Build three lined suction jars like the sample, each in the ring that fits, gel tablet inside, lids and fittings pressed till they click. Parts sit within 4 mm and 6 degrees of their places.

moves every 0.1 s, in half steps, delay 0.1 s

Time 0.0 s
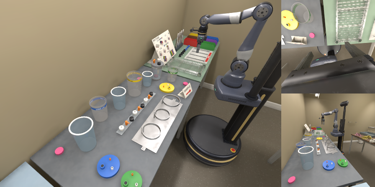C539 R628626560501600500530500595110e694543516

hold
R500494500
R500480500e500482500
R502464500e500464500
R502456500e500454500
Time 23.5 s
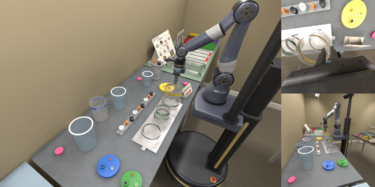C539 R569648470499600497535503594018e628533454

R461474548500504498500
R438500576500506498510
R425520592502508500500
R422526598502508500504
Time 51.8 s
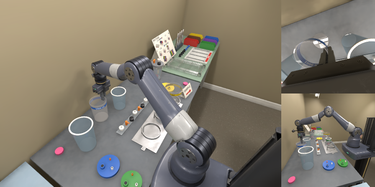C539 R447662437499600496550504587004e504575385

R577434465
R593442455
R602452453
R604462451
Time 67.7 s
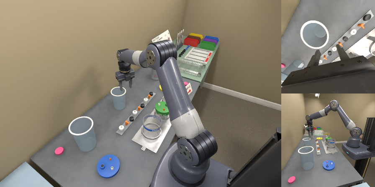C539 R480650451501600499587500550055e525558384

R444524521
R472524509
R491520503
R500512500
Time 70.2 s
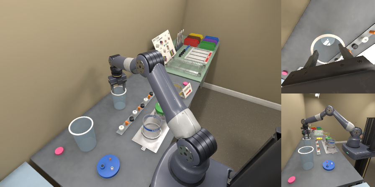C539 R470659454501600500587499550070e516571391

R549422440
R559422427
R564428422
R567432420
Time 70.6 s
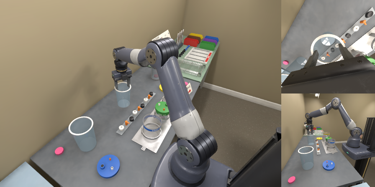C539 R481643441500600500587500550070e525555379

R567432420
R567432420
R567434418
R570438415
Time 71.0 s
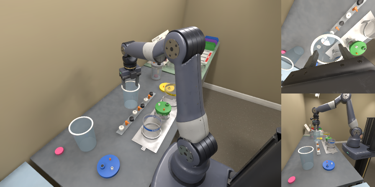C539 R495629424500600500587500550070e538541362

R570446415
R572454413
R574464411
R575476409
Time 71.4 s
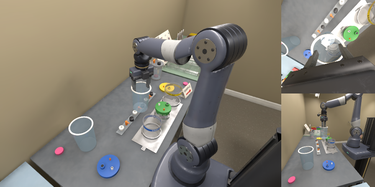C539 R510618406500600500587500550070e552533341

R572488411
R556506433
R536520458
R518524481
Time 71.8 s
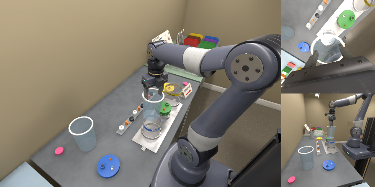C539 R523617389500600500587500550070e565533322

R505520495
R502512500
hold
R500500500
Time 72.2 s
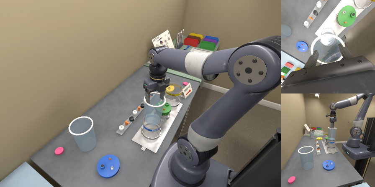C539 R524621387501600500587500550070e566533320

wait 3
R500500502
R499500504
hold
hold
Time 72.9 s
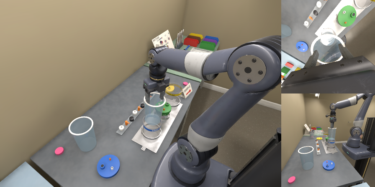C539 R524621388501600500587500550070e566533321

R500500500
hold
R500514500
R500542502500500498500
R499570504
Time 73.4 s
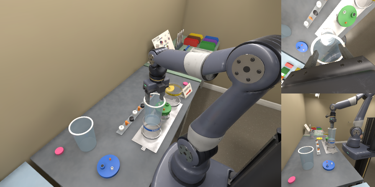C539 R524623388501600500587499550070e566533321

R499590504
R500600502
R500602500
R500594500
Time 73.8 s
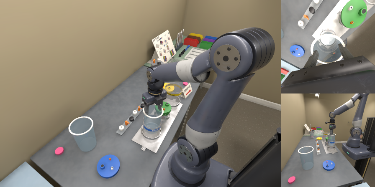C539 R524643388502600500587499550070e560532331

R500578500
R502556500
R502532500
R500514500
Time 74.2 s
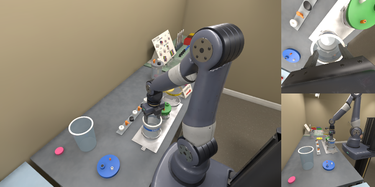C539 R524659388502600500587499550070e552534343

hold
hold
R500502500500500500490
hold
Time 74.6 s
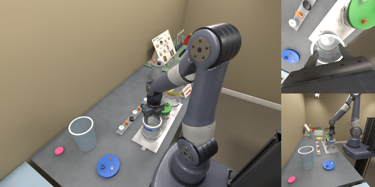C539 R524659388502600500587499550070e551534345

hold
hold
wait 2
R502468500
R498440500
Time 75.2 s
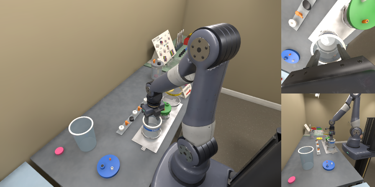C539 R524660388502600500587499550060e551534345

R479434494
R451446487
R418460484
R392476477
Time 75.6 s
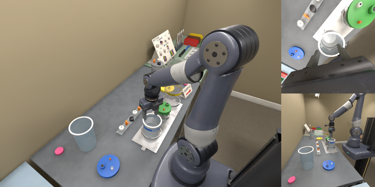C539 R519647387502600500587498550060e556533336

R379488475
R377494474
R375498474
R375500472497500504497
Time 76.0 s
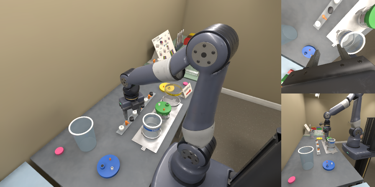C539 R494643382503600501587497550060e546534341

R377500474
R375500474
R375500474
R377500474
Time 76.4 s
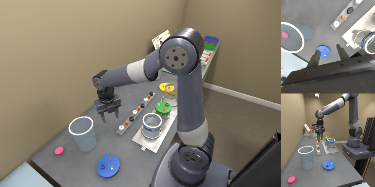C539 R467643376502600500587498550057e530539345

R377500474
R377500474
R379500475
R379502475
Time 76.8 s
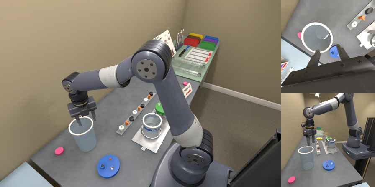C539 R440643371502600500587498550057e512548347

R379504475499500504500
R381512475
R400540479
R422574484
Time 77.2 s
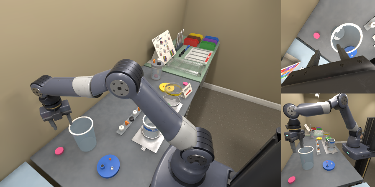C539 R413644365501600500587499550057e492564346

R443602490
R461618493
R474620496
R480618497
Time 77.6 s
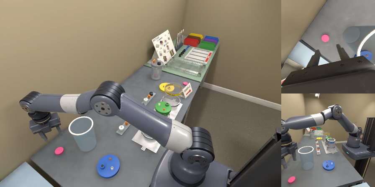C539 R399664362501600500587499550057e479583347

R488596500
R496570501
R500542502
R502526500
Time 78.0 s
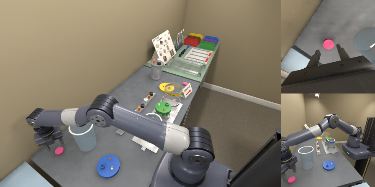C539 R396685362501600500587499550057e474597347

R504512501
hold
hold
R502498500
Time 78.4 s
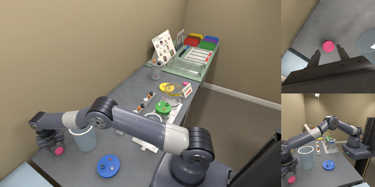C539 R396689362500600500587500550057e473599347

hold
hold
hold
R504496501
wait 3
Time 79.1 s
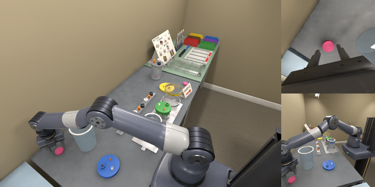C539 R396689362500600500587500550057e473598347

R503508505
R503518507500500498500
R503524505
R504520503
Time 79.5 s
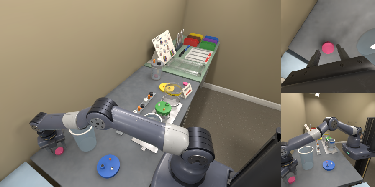C539 R396692362501600500587499550057e473600347

R504512501
hold
hold
R502496500500500500483
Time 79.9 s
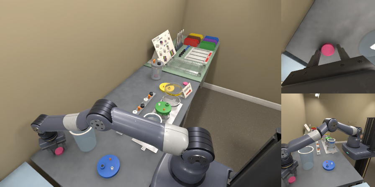C539 R397694362501600500587499550057e472602348

hold
R502498500
hold
hold
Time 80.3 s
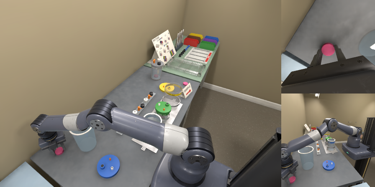C539 R396694362501600500587499550043e472602348

hold
R504468501
R506432501
R511400504
R521386506
R530378505
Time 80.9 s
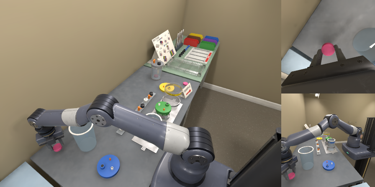C539 R397682363501600500587499550042e475594347

R537378507
R543384510500500500500
R549394511
R553420511
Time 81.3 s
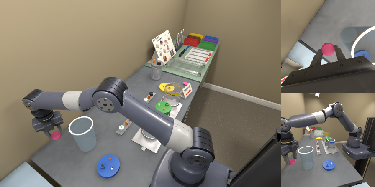C539 R404656364501600500587499550042e484575347

R561450513
R580478516
R604492522
R619496525
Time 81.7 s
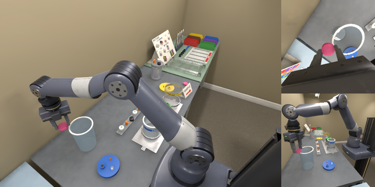C539 R418645367501600500587499550042e496560347

R623498526
R623498526
R625498526
R625498526
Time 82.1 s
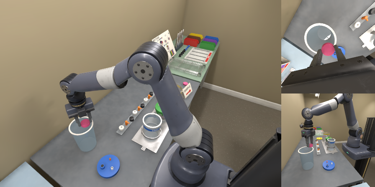C539 R444644372500600500587499550042e514546347

R623500526
R625500526
R621498525
R621498525
